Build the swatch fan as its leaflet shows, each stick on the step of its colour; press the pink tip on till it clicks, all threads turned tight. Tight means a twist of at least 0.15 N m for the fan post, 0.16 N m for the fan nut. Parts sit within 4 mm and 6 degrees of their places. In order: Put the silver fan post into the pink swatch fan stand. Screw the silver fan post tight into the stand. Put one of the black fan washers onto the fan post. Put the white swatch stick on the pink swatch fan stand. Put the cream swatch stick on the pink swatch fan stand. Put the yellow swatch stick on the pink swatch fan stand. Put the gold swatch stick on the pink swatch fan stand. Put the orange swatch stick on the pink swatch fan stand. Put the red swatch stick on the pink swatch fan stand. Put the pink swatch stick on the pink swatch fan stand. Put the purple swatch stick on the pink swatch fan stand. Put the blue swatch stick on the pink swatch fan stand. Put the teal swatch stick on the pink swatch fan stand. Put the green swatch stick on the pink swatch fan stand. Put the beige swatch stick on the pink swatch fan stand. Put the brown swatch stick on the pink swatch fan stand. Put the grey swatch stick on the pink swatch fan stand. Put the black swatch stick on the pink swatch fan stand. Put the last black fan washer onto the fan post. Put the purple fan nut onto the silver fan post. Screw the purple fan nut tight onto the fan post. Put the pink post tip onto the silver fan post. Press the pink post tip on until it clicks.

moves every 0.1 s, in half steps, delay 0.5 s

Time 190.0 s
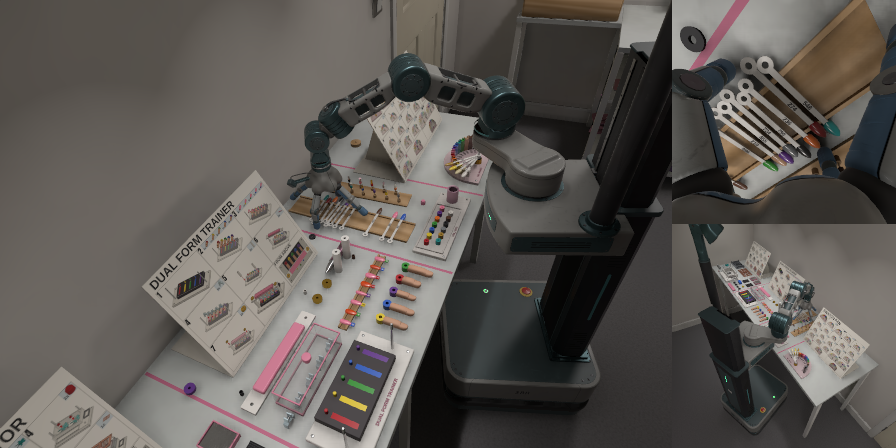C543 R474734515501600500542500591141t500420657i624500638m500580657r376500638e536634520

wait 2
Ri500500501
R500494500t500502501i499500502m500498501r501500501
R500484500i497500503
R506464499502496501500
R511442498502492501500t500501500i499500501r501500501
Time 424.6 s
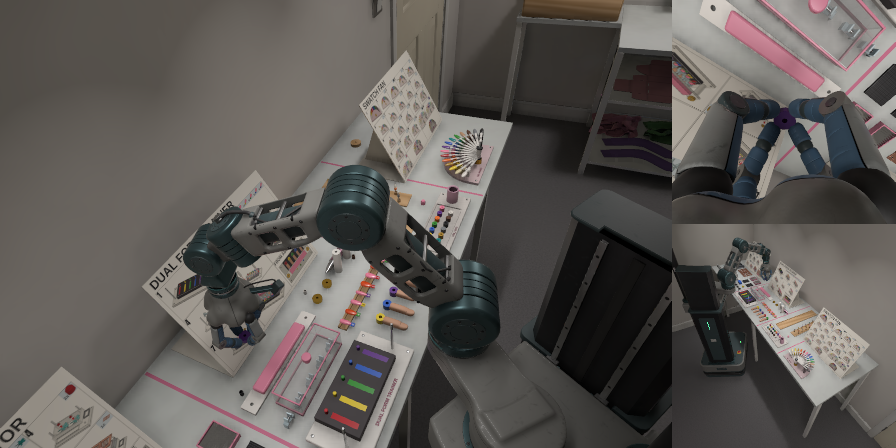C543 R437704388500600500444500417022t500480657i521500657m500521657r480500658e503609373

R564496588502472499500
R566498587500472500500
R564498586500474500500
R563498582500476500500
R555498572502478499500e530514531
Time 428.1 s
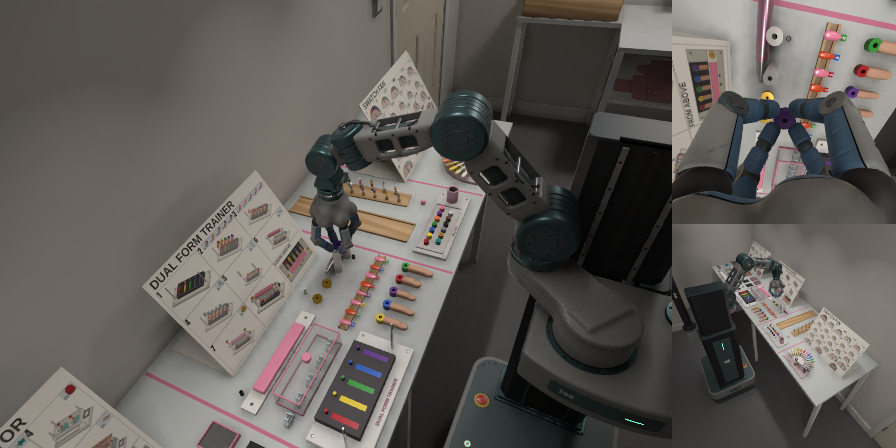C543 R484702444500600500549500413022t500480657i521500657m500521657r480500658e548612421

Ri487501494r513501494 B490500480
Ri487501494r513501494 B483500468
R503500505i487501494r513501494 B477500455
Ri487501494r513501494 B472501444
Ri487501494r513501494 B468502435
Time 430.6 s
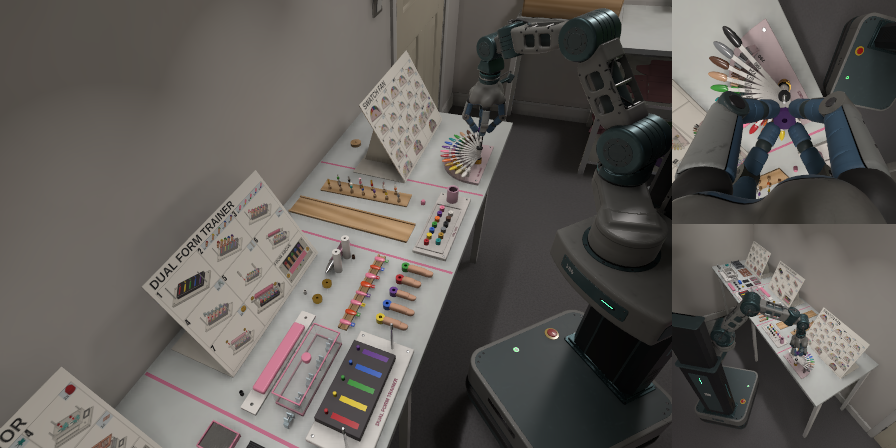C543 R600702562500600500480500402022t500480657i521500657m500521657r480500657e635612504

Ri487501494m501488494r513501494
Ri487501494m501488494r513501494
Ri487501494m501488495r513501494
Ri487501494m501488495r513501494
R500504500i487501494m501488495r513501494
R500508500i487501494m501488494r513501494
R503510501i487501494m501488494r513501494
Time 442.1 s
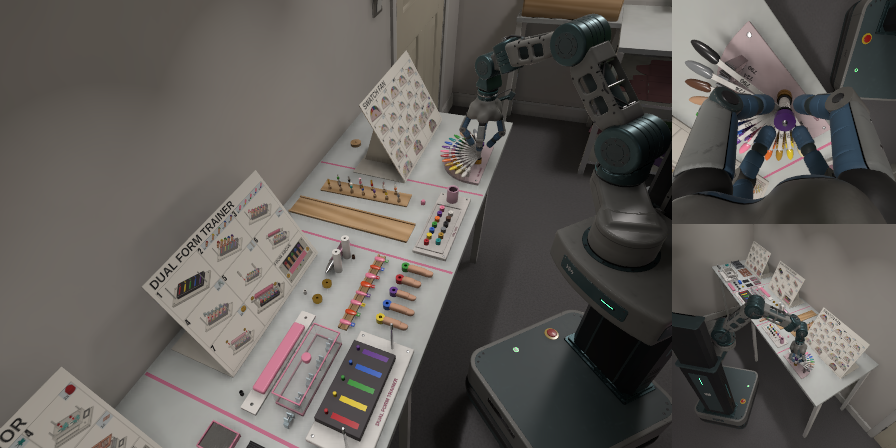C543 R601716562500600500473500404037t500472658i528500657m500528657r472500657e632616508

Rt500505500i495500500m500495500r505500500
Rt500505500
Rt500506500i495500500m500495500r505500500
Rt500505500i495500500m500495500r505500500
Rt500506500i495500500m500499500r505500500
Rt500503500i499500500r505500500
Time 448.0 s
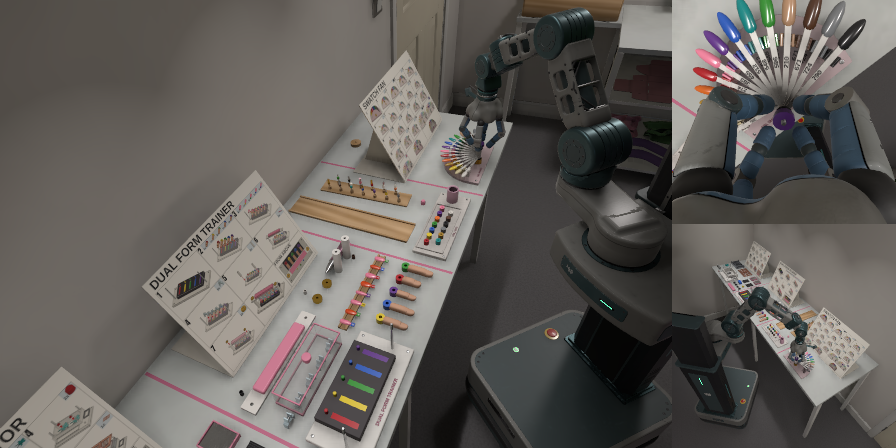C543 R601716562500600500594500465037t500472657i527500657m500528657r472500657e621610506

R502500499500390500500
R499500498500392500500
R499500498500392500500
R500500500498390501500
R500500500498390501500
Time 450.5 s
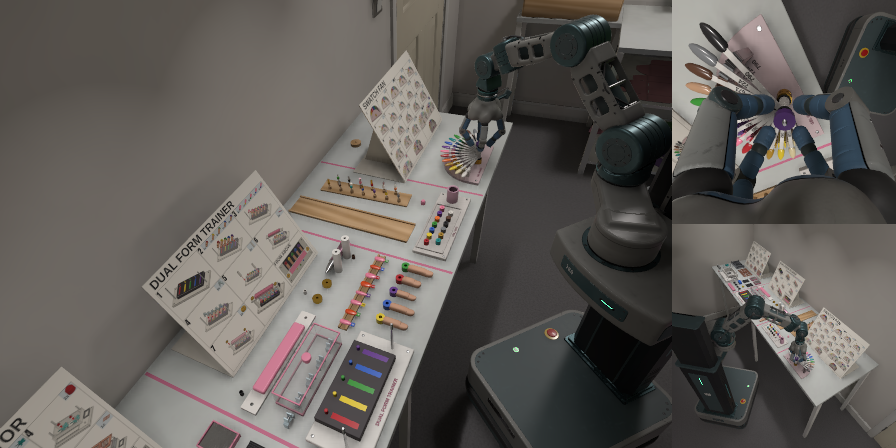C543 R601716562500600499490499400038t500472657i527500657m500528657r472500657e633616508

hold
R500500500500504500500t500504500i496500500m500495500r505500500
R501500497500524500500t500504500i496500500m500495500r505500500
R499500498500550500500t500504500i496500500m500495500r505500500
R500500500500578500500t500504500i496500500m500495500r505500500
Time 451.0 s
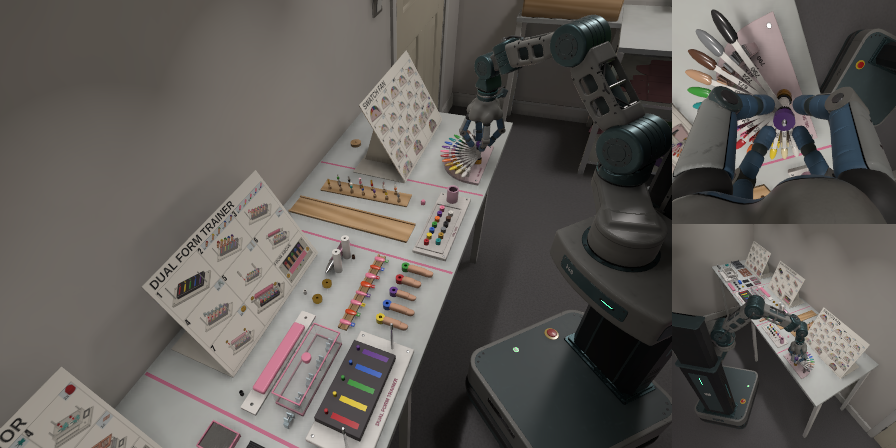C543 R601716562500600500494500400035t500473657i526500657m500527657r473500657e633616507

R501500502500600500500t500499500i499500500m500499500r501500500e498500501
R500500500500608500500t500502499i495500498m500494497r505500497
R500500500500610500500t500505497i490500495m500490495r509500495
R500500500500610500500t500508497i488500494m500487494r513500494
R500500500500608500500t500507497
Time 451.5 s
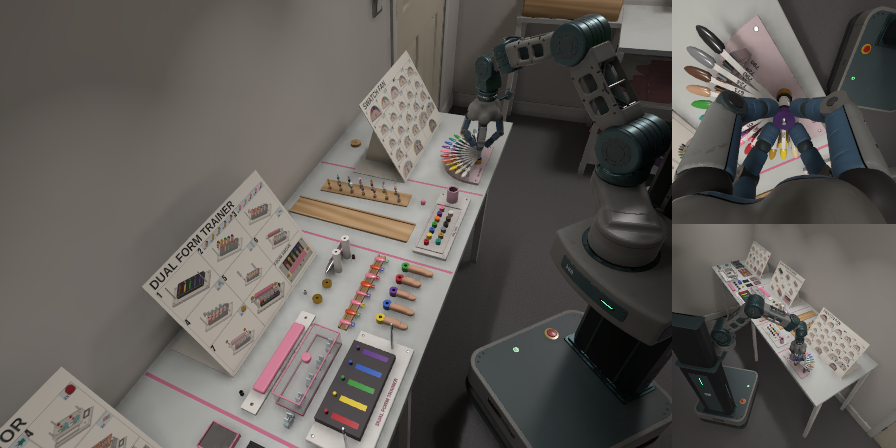C543 R601716562500600501461500408023t500479657i522500658m500521658r479500658e632615507

R500498500499608503500
R500498500499610503500e499498503
R500498500500610500500
R500498500500610500500
R500498500500610500500
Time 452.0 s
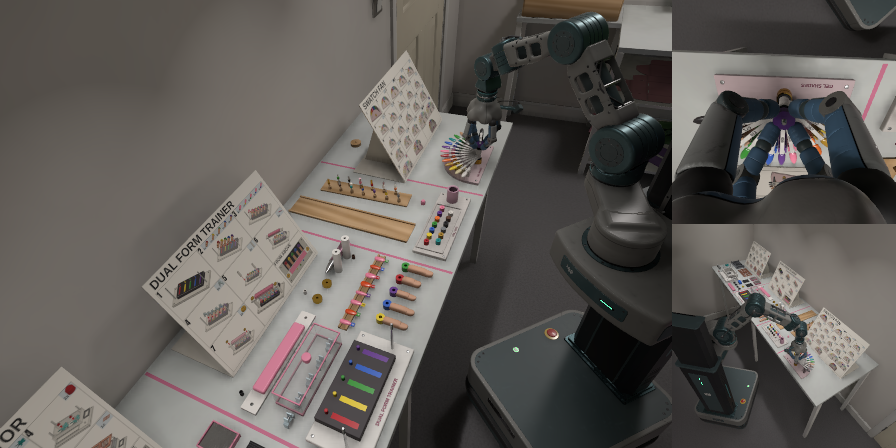C543 R601716562500600501401500484021t500480657i520500657m500520657r481500657e630614507

R500498500500608500500
R500498500500608500500e496498500
R500498500501610502500
R500498500501610502500
R498498501498610501500
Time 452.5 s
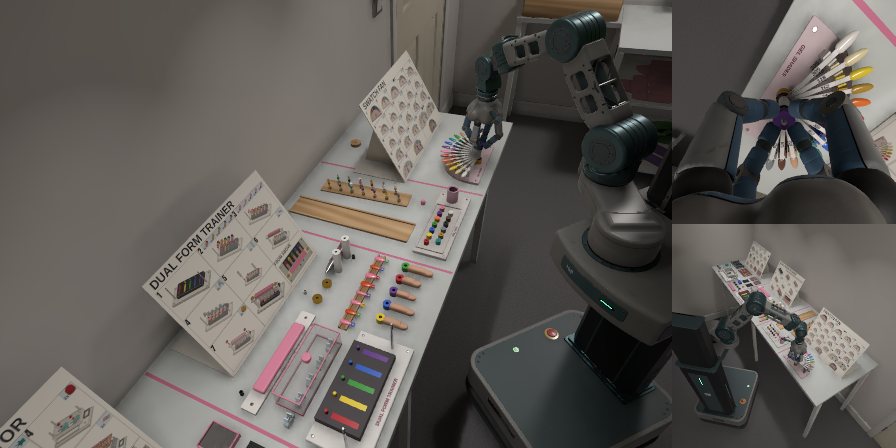C543 R601716562500600500434500575021t500480657i520500657m500520657r481500657e628613507

R498498501498608501500
R498498501501608502500
R498498501503610501500e495496496
R498498501500610500500
R498498501500608500500
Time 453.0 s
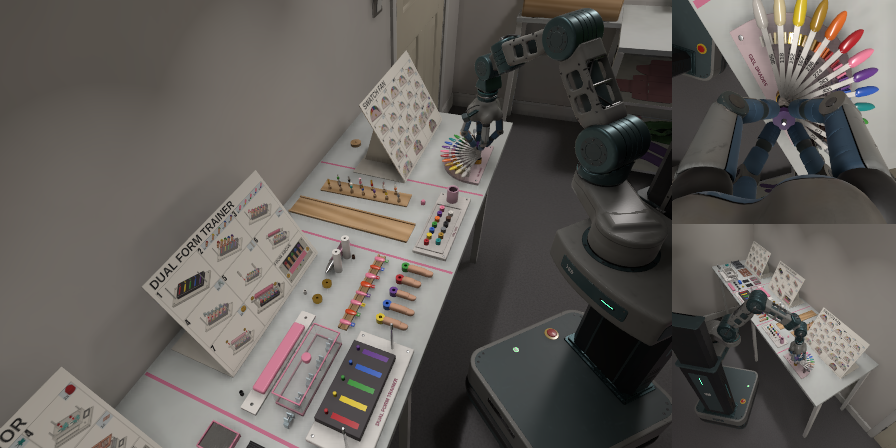C543 R601716562500600500519500598021t500480657i520500657m500520657r481500657e627612507

R498498501500608500500
R498498501501610502500
R499498503501606502500
R498498501500588500500e495498498
R498498501502566499500
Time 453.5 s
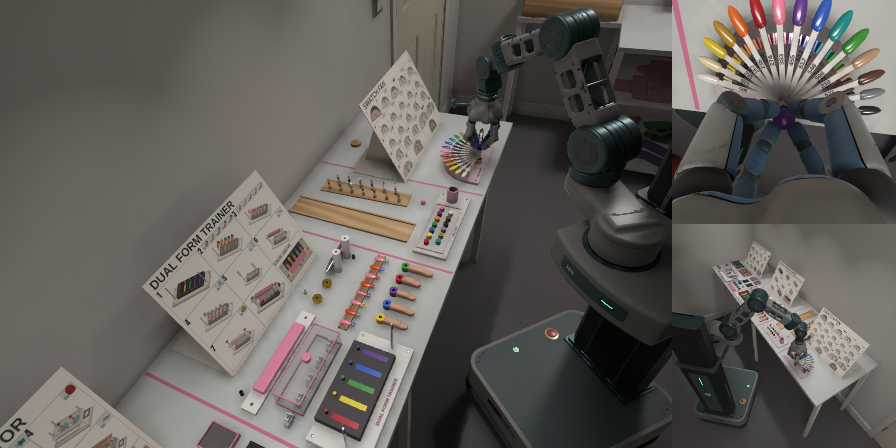C543 R601716562500600500593500536021t500480657i520500657m500520657r480500657e624611507

R501498502502538499500
hold
hold
hold
Rt500503498i495500497m500494497r506500497
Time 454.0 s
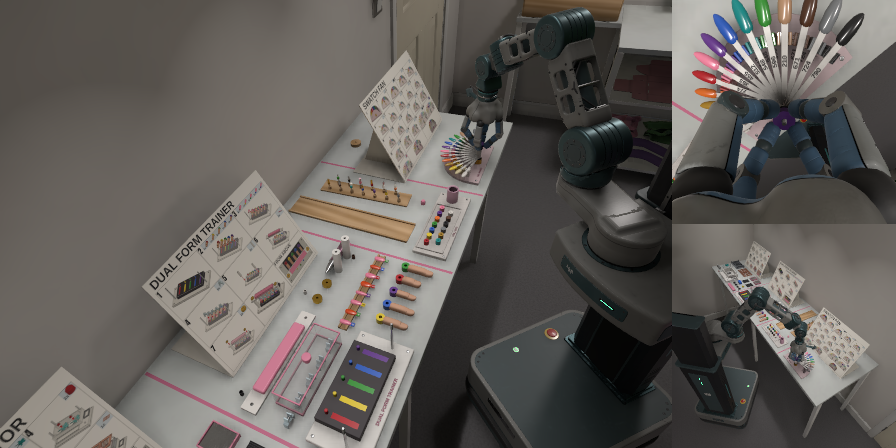C543 R601716562500600500586500449021t500480657i520500657m500520657r480500657e622610506

Rt500500499i499500500m500499500r499500500
Rt500498500i502500500m500502500r498500500
Rt500496500i504500500m500504500r496500500
Rt500493501i507500500m500507500r493500500
Rm500507499r493500499
R499500498t500497501m500504500r496500500
hold
R500500500500486500500
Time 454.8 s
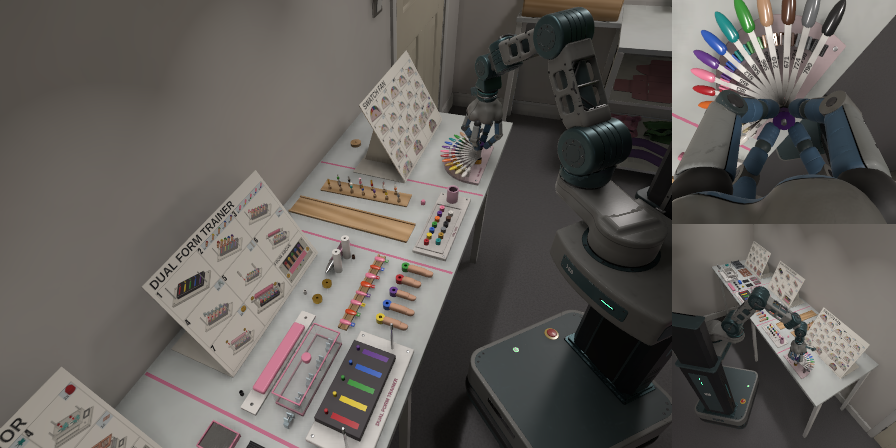C543 R601716562500600501580500440024t500479656i521500657m500521658r478500658e621610506

R500500500500462500500
R500500500500436500500
R500500500500412500500
R500500500499396498500e516504505
R500500500499390498500
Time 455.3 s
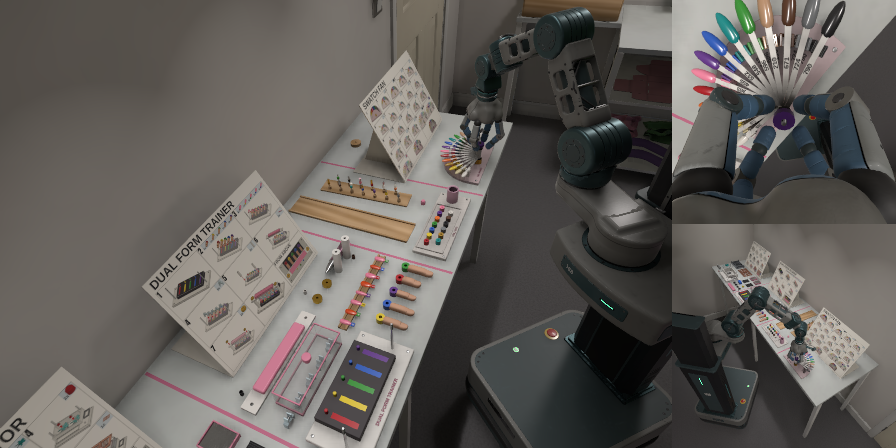C543 R601716562500600501581501441037t500472657i528500657m500528658r472500658e621610506

R502500499500390500500
R499500498500390500500
R499500498500392500500
R500500500500392500500
R500500500500390500500
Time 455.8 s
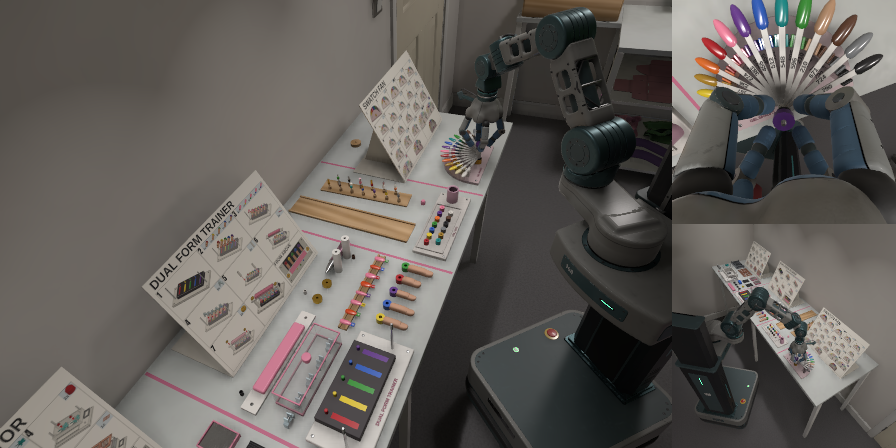C543 R600716562500600501600500500037t500473657i528500657m500528658r472500658e623610506

R500498500500390500500e513506502
R501498502500392500500
R503500501500392500500
R499500498499390498500
R499500498501390497500
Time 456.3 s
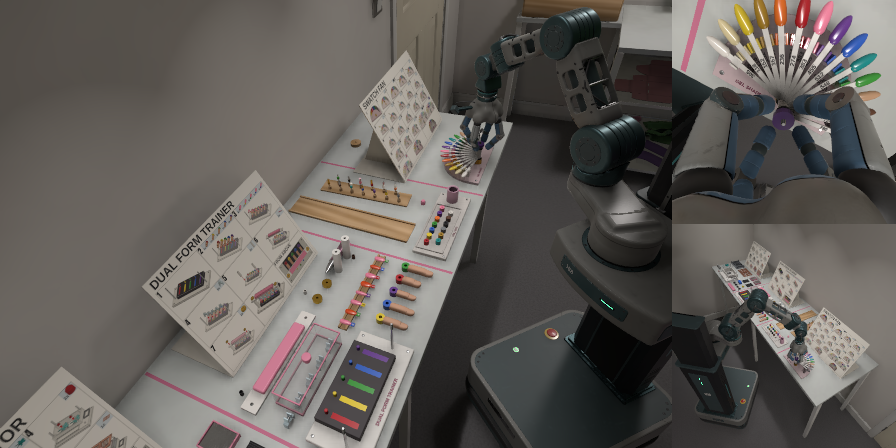C543 R601716562500600501553500585037t500473657i528500657m500528658r472500658e625611507

R500500500502392499500e512508500
R500500500500392500500
R500500500500390500500
R497500499500390500500
R500500500500392500500
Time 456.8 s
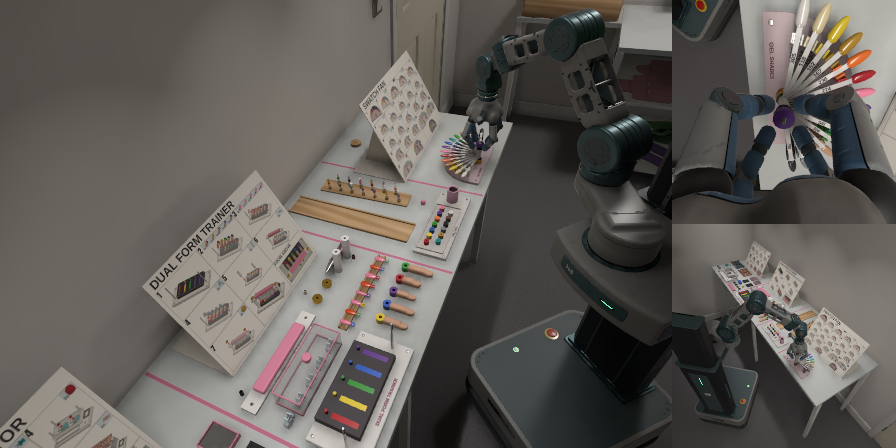C543 R601716562500600500456500590037t500473657i528500657m500528658r472500658e628612507

R503500501500392500500
R500500500502390499500e509508500
R499498498502390499500
R502498499500390500500
R500500500500392500500
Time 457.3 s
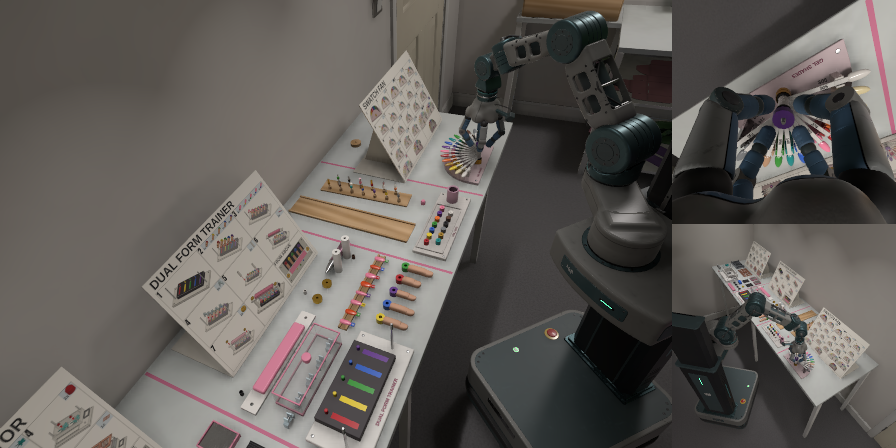C543 R600716562500600500401500510037t500473657i528500657m500528658r472500658e630614507

R500502500502402499500
R500500500502420499500
R500498500500448500500e507508501
R500498500500478500500
R502500499
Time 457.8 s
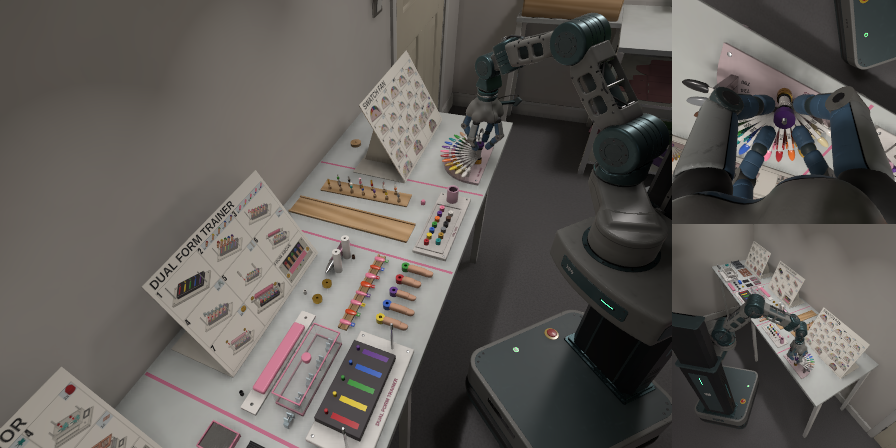C543 R601716562500600500439500421037t500473657i528500657m500528658r472500658e632615507

hold
hold
R500502500t500505500i496500500m500494500r505500500
R499502498499500498500
R497502499t500505500i496500500r506500500
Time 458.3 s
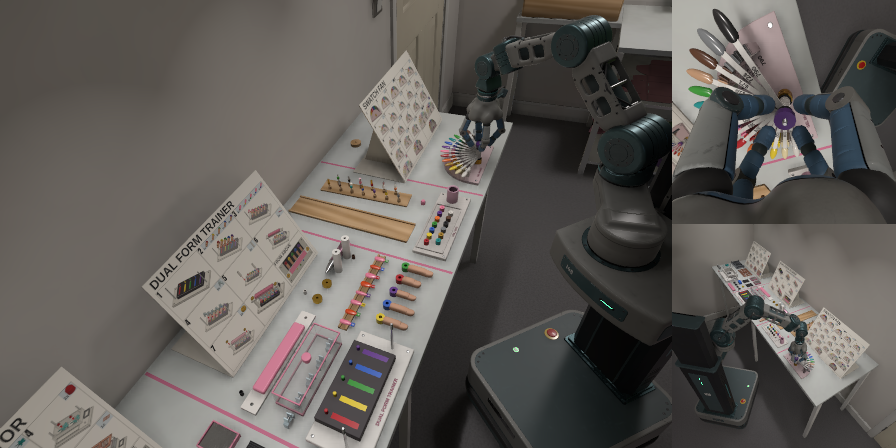C543 R601716562500600500495500400037t500473657i528500657m500528658r472500658e633616507

R500502500500504500500t500505500i496500500m500494500r506500500
R500500500500524500500t500505500i496500500m500494500r506500500
R500500500500550500500t500501500i496500500m500499500r506500500
R500500500500578500500t500502499i499500499m500497498r502500499
R500500500500598500500t500505497i494500497m500492496r506500496
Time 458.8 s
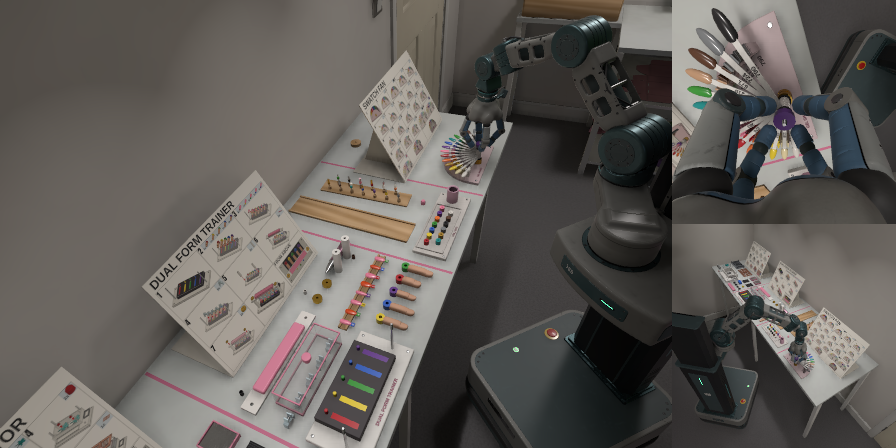C543 R601716562500600500495500400030t500476658i526500657m500524658r475500658e633617507

R502500499500608500500t500508496i489500495m500487494r510500494
R500500500500610500500t500509496i488500495m500486494r512500494e497496499
R500498500500610500500
R500498500500610500500
R499498498500610500500
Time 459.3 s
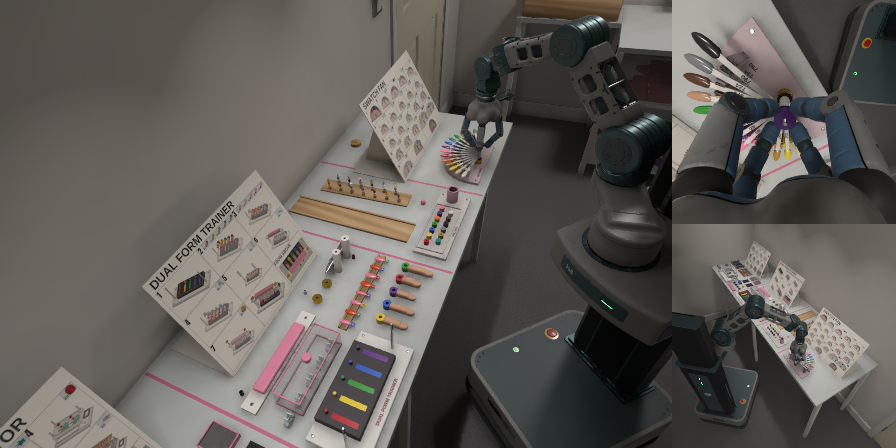C543 R600716562500600500462500408024t500479658i523500658m500522658r480500659e632616508

R499498498500608500500
R499498498500608500500e497498499
R499498498500608500500
R499498498500610500500
R497498499500610500500
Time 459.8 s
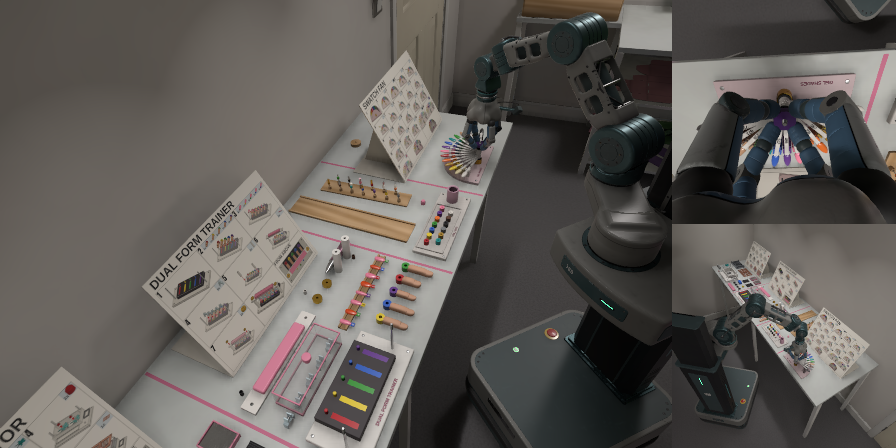C543 R601717562500600500400500493020t500480657i521500657m500519657r481500657e630614508

R497498499500608500500
R498498501500608500500
R498498501500610500500e495496498
R498498501502610499500
R498498501502608499500
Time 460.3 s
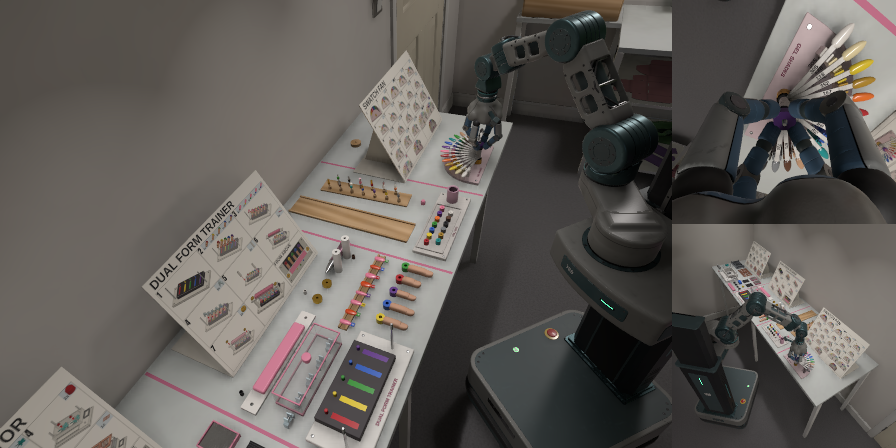C543 R601717562500600500441500581020t500480657i521500657m500519657r481500657e628613508

R497498502500610500500
R498498501501610502500e497498499
R498498501503608501500
R498498501502608499500
R497498502500610500500
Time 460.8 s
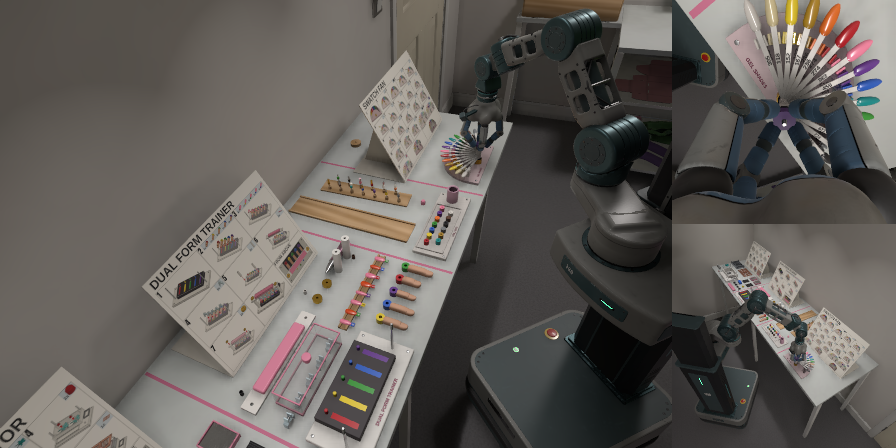C543 R601717562501600500537500593020t500480657i521500657m500519657r481500657e625612507

R499498503500610500500
R499498503500606500500
R499498503502590499500e496498497
R499498503502566499500
R501498502501536502500
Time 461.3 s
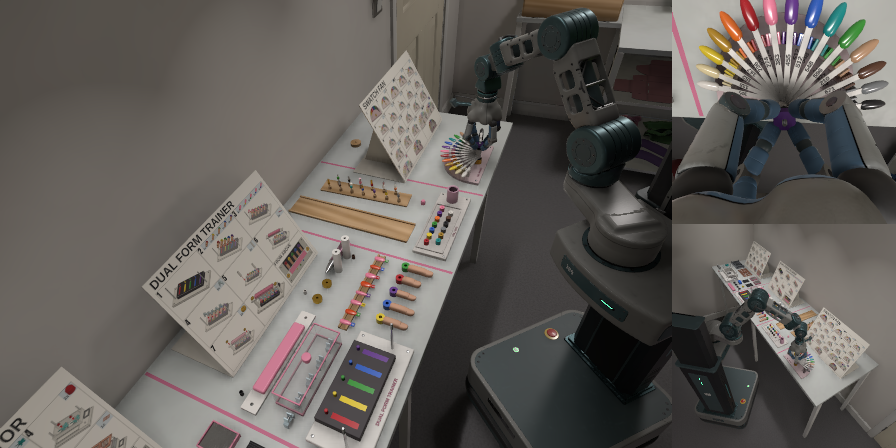C543 R601717562501600500598499518020t500481657i521500657m500520658r481500657e623611507

hold
R501498502500502500500
hold
hold
Rt500506497i492499496m500490495r508499496
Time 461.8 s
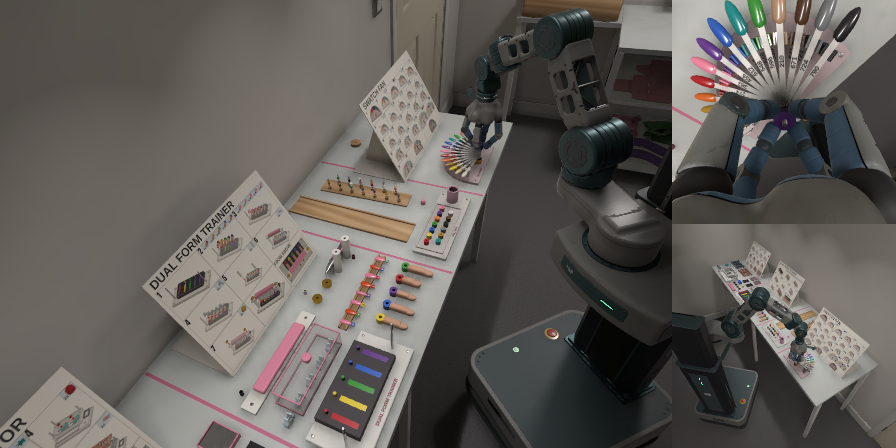C543 R600717562500600500584499445020t500481657i521500657m500520658r481500657e621611506

Rt500502499i497500499m500497499r503500499
Rt500499500i501500500m500501500r499500500
Rt500497500i503500500m500503500r497500500
Rt500495500i505500500m500505500r495500500
Rt500493500i508500500m500508499r492500499
Ri504500500m500506499r494500500
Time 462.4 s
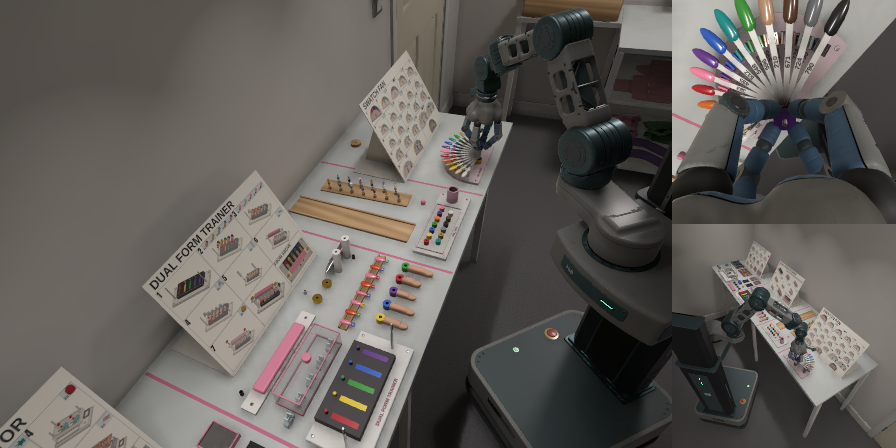C543 R600717562500600499580500440021t500480657i521500657m500520658r481500657e621611506

hold
R499500498500496500500m500501500
R500500500500476500500
R500500500500450500500m500499500
R500500500500422500500
R500498500500400500500
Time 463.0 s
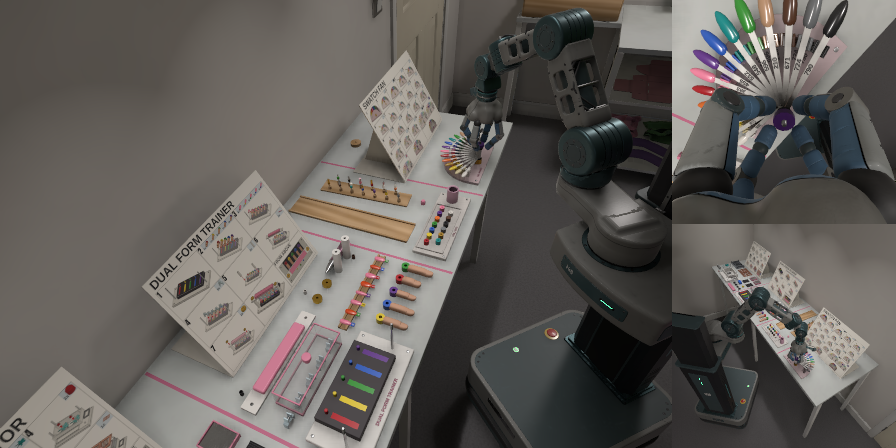C543 R601717562500600500580500440036t500473657i528500657m500528657r473500657e621611506

R500498500500392500500
R500500500500392500500
R500500500500392500500e518504504
R499500498500390500500
R502500499498390501500
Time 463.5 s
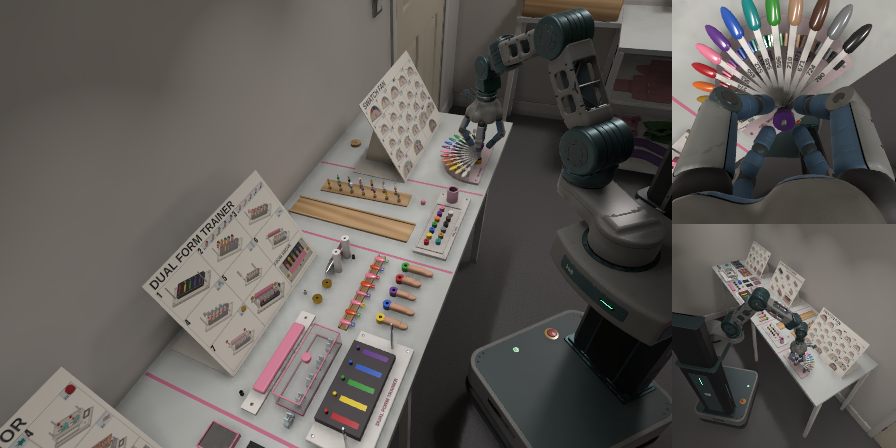C543 R601717562500600500596500471037t500472657i528500657m500528657r472500657e622611507

R498500501498390501500
R500500500500390500500
R502500499500392500500
R502500499500392500500
R500500500500390500500e514508501
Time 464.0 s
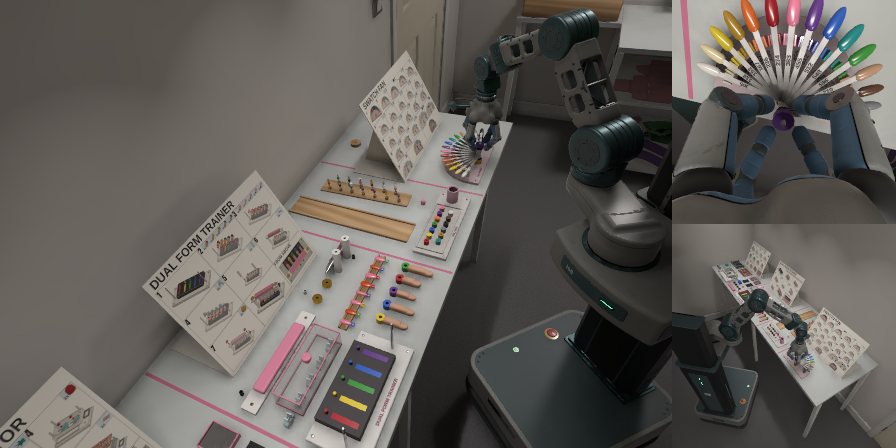C543 R601717562501600500568500573037t500472657i528500657m500528657r472500657e625612507

R500500500500390500500
R500498500500392500500
R497500499500392500500
R499500498500390500500
R502500499500390500500
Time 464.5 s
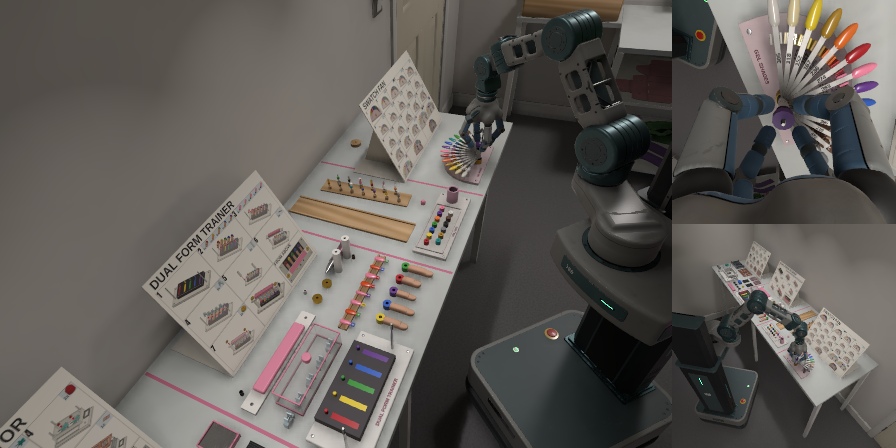C543 R600717562500600500474500597037t500472657i528500657m500528657r472500657e628613507

R500500500500392500500e510508501
R498500501500392500500
R501498502500390500500
R500500500500390500500
R499500498500392500500
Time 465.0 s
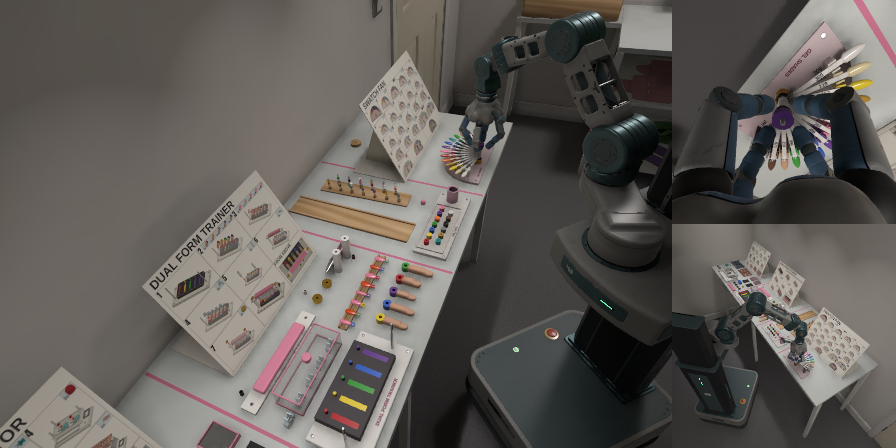C543 R601716562500600500404500529037t500472657i528500657m500528657r472500657e630614507

R502500499500392500500e509508500
R500500500500394500500
R500500500500410500500
R499500498500432500500
R500500500502464499500
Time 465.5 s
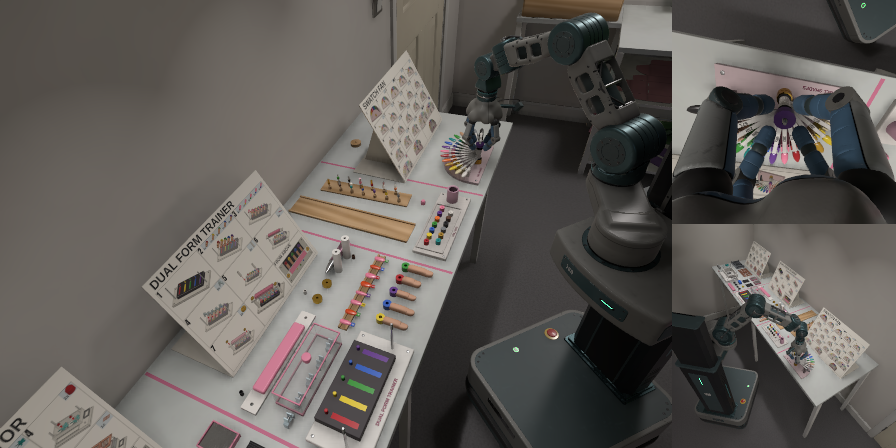C543 R600717562500600500418500442037t500472657i528500657m500528657r472500657e631615508

R500498500502488499500
hold
hold
R502502499t500504500i496500500m500496500r505500500
R502502499499500503500
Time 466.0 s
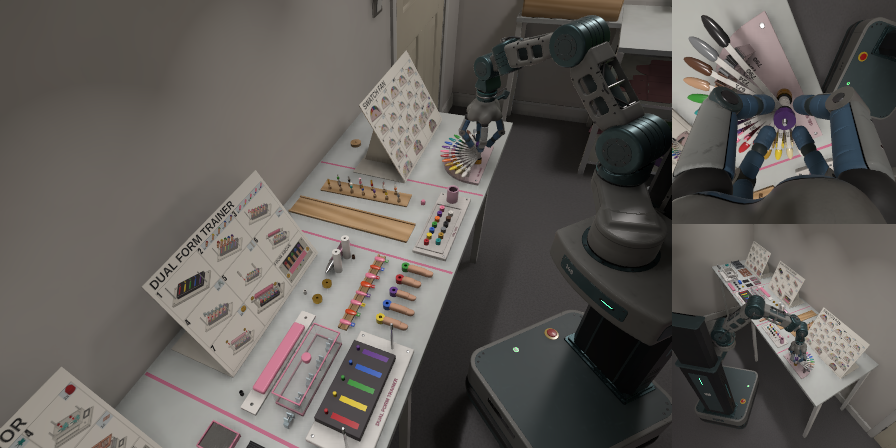C543 R600717562500600499490499400037t500472657i528500657m500528657r472500657e632616508

Rt500505500m500496500
R501500502500504500500t500505500i496500500m500496500r505500500
R500500500500526500500t500505500m500496500r505500500
R500500500500546500500t500505500i496500500m500496500r505500500
R500500500500548500500t500500501i496500500m500496500r501500500
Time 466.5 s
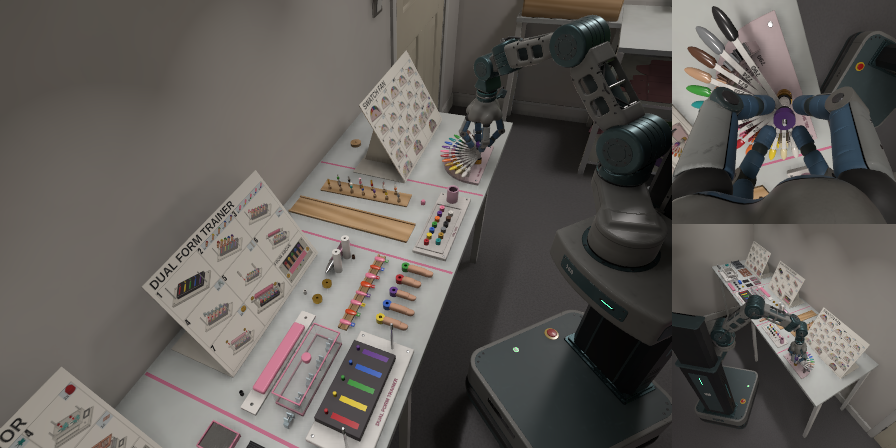C543 R601717562500600500496500400034t500474657i526500657m500526657r474500657e632616507

R500500500500542500500t500502499i497500499m500497499r504500498e503504501
R500500500500538500500t500505497i493500497m500492496r509500496
R502500499500536500500t500509495i489500494m500488494r513500494
R500500500500536500500t500505497i493500496m500492496r509500496
R500500500500540500500
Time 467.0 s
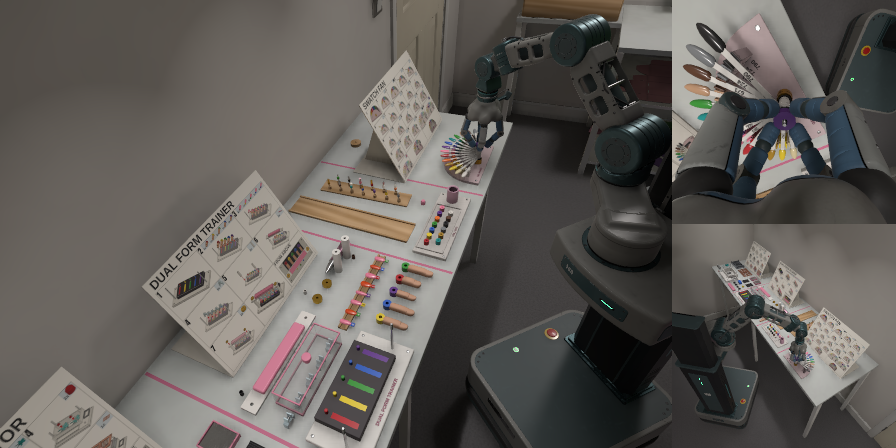C543 R601717562500600500470500404023t500480658i522500657m500522658r479500658e632616508

R500498500500566500500i494500497
R500498500500594500500r508500496
R500498500500606500500t500505498i492500497m500492496r509500496
R500498500498608501500t500506497i491500496m500490495r510500495
R500498500498610501500t500507497i490500495m500489495r511500494e497498502
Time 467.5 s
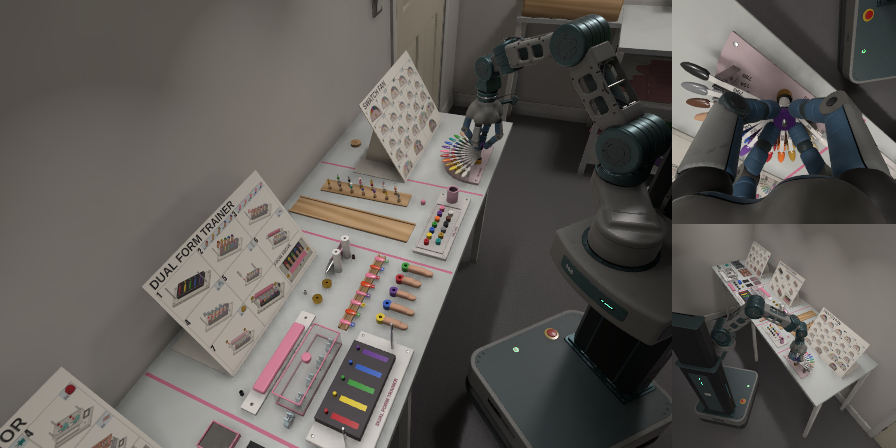C543 R601717562499600500442500418021t500480657i521500657m500521657r480500657e632616508

R500498500499610498500
R500498500499610498500r511500495
R500498500500604500500
R500498500500580500500
R500498500500552500500
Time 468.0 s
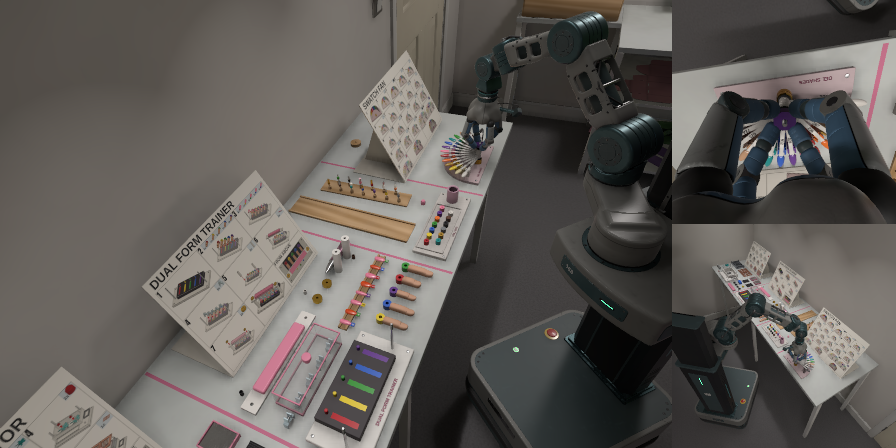C543 R601717562499600500400499493021t500480657i521500657m500521657r481500657e631614508

R498498501500538500500e504502500
R500498500500536500500
R500498500500536500500
R498498501500536500500t500506498i492500497m500492496r509500496
R498498501501536502500t500504499i494500498m500494497r507500497
